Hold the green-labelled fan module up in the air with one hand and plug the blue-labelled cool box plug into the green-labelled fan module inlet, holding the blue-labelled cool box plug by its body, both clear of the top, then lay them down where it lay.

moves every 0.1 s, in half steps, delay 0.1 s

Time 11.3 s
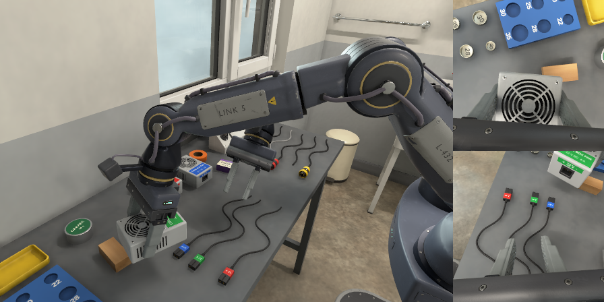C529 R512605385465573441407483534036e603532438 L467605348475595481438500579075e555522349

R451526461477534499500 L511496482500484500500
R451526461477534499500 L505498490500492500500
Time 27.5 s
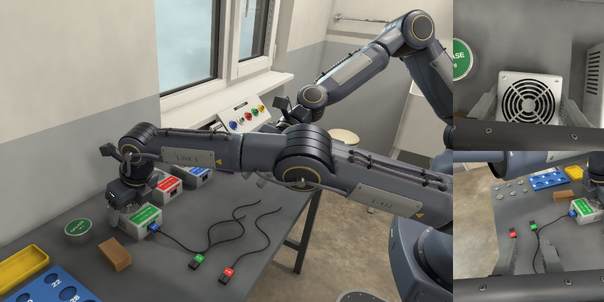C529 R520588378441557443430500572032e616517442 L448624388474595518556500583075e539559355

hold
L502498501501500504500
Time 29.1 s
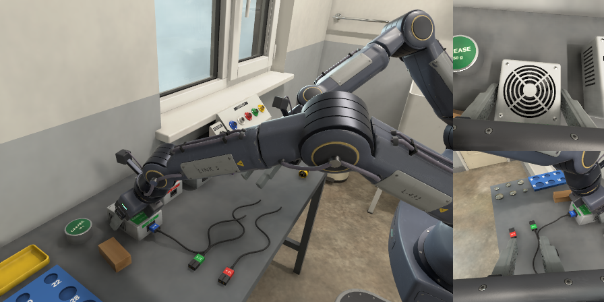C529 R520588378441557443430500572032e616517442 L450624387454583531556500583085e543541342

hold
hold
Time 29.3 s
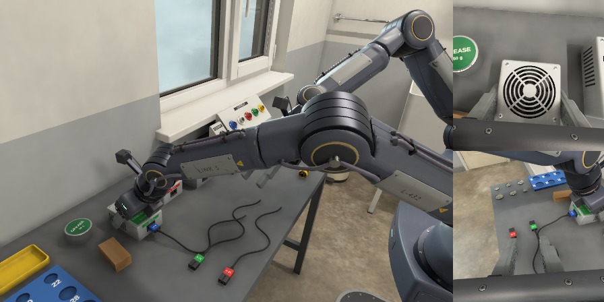C529 R520588378441557443430500572032e616517442 L450624387454583531556500583075e543541342

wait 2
L497488505
L488482510
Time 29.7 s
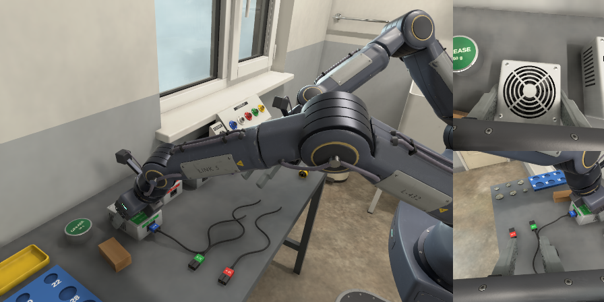C529 R520588378441557443430500572032e616517442 L450624387454583531556500583075e543541342

L470480524
L454484535501502502500
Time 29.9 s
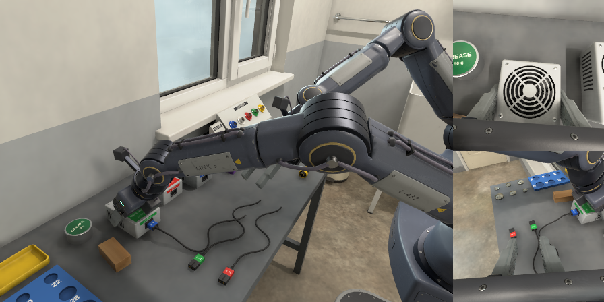C529 R520588378441557443430500572032e616517442 L448622388454583531556500583075e542542343

L449494538
L455504532
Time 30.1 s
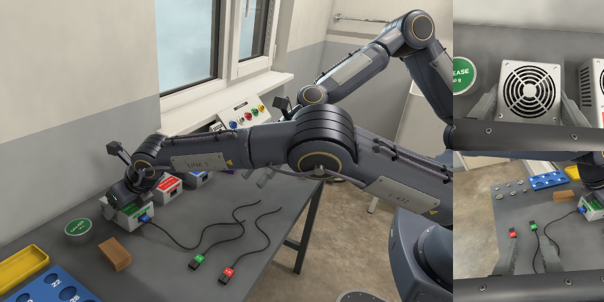C529 R520588378441557443430500572032e616517442 L442622392455583532557500582075e541547347

L473510521
L488508510
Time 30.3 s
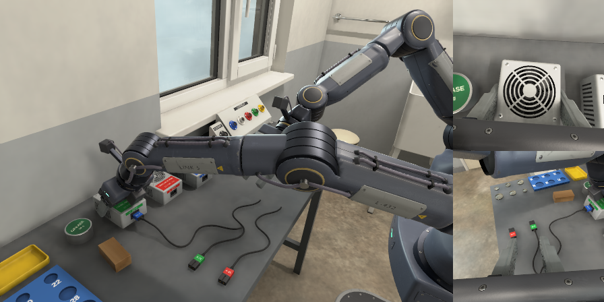C529 R520588378441557443430500572032e616517442 L438623395455583532557500582075e539557351

L497502503
hold
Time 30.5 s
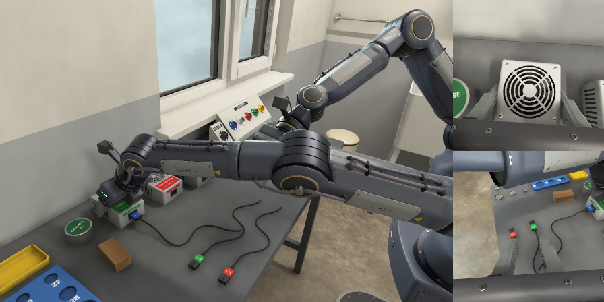C529 R520588378441557443430500572032e616517442 L437624396454583532557500582075e538561354

hold
hold
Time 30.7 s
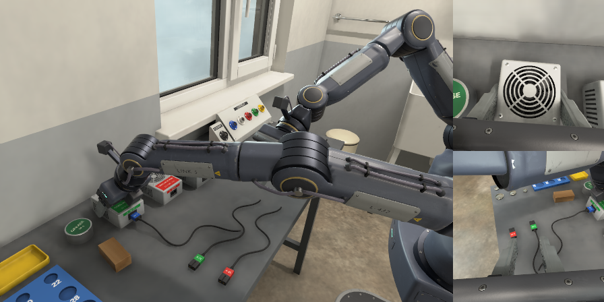C529 R520588378441557443430500572032e616517442 L437624396454583532557500582075e538562354

L504498499500500500513
hold
hold
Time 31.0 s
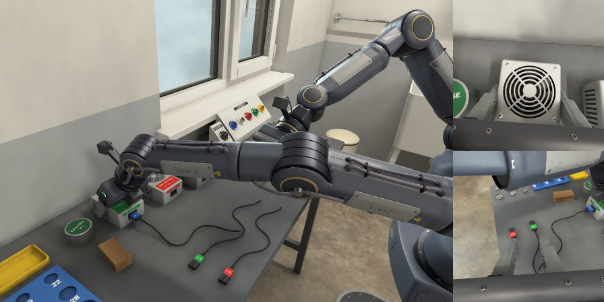C529 R520588378441557443430500572032e616517442 L437624396454583532557500582075e538562354

hold
hold
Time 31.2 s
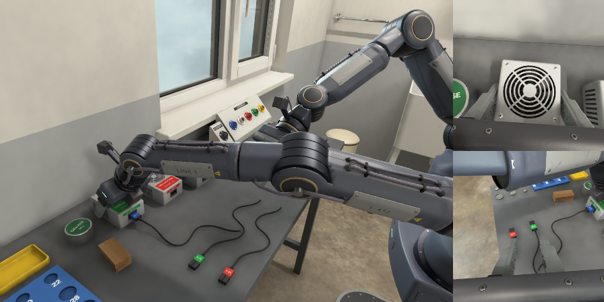C529 R520588378441557443430500572032e616517442 L437624396454583532557500582086e538562354

hold
L506492498
L513480494
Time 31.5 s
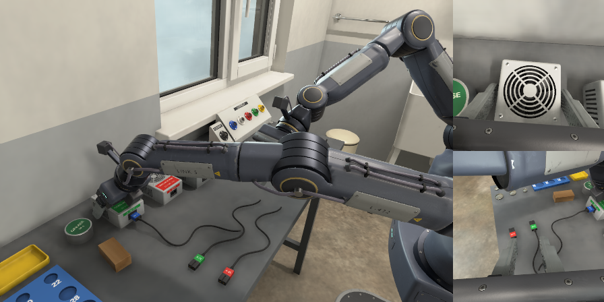C529 R520588378441557443430500572032e616517442 L437624396454583532557500582088e538562354

L521460487
L534442479
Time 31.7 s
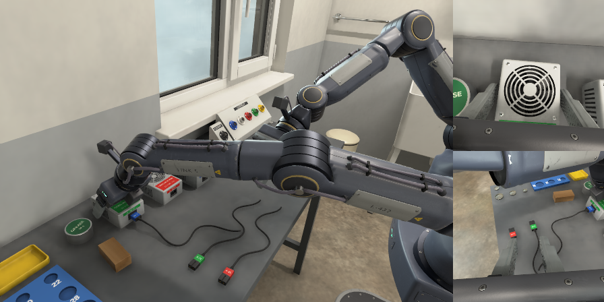C529 R520588378441557443430500572032e616517442 L437623395454583532557500582088e538560353

L547426477
L559420482
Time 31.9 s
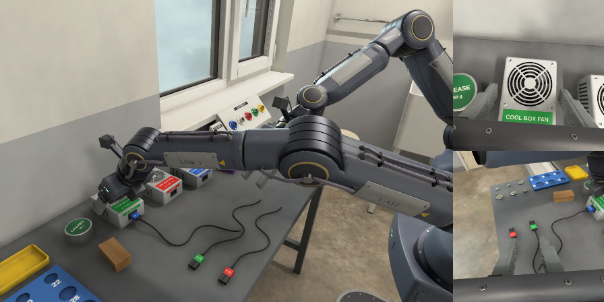C529 R520588378441557443430500572032e616517442 L440618393454583532557500582088e540551349

L567420486
L570422489
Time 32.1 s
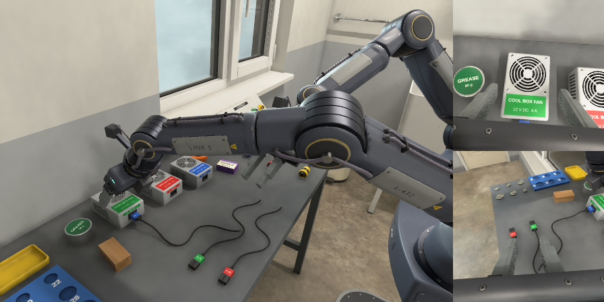C529 R520588378441557443430500572032e616517442 L446610391454583532557500582088e544539345

L560434490
L543456496
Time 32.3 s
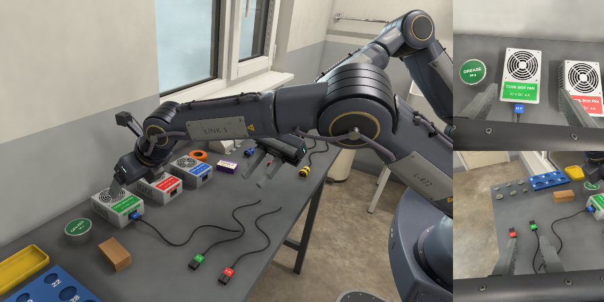C529 R520588378441557443430500572032e616517442 L453601390454583532557500582088e549529342

L524476497
L511488501
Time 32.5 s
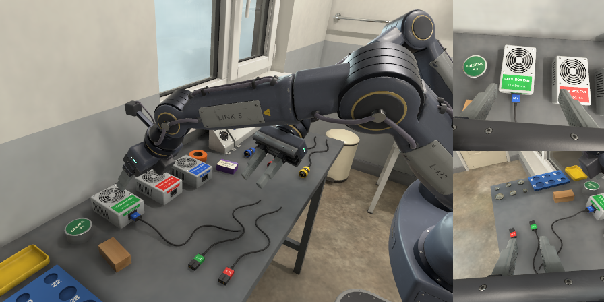C529 R520588378441557443430500572032e616517442 L457597389454583532557500582088e553524341

hold
hold
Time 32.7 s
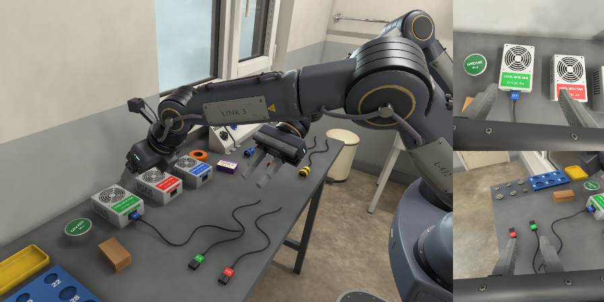C529 R520588378441557443430500572032e616517442 L458596389454583532557500582088e554523340

hold
hold
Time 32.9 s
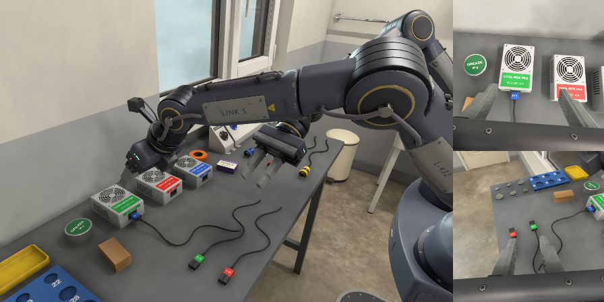C529 R520588378441557443430500572032e616517442 L458595389454583532557500582088e554523340

hold
hold
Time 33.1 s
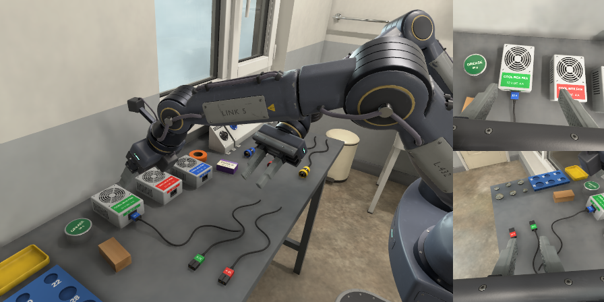C529 R520588378441557443430500572032e616517442 L458595389454583532557500582088e554523340

hold
hold
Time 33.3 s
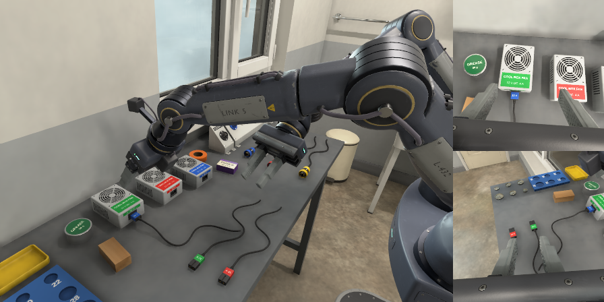C529 R520588378441557443430500572032e616517442 L458596389454583532557500582088e554523340

hold
hold
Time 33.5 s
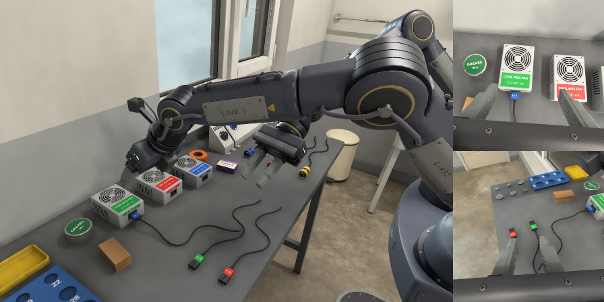C529 R520588378441557443430500572032e616517442 L458596389454583532557500582088e554523340

done
